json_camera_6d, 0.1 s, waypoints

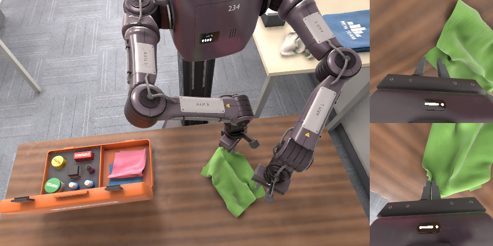R 185 102 986, 9 56 82, -66 65 -37, 3. L 283 240 906, -1 56 83, -87 -42 27, 29. Base. Camera 939, -2 -51 -86
{"right": {"position": [0.185, 0.102, 0.986], "rotation": [0.743, 0.511, -0.432, -0.663, 0.652, -0.368], "gripper": 0.003}, "left": {"position": [0.283, 0.240, 0.906], "rotation": [-0.494, 0.718, -0.491, -0.870, -0.417, 0.265], "gripper": 0.029}, "base": [0.000, 0.000, 0.000]}

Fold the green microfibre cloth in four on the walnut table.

{"right": {"position": [0.185, 0.103, 0.986], "rotation": [0.740, 0.515, -0.434, -0.666, 0.650, -0.366], "gripper": 0.005}, "left": {"position": [0.279, 0.247, 0.918], "rotation": [-0.495, 0.716, -0.493, -0.869, -0.417, 0.266], "gripper": 0.029}, "base": [0.000, 0.000, 0.000]}
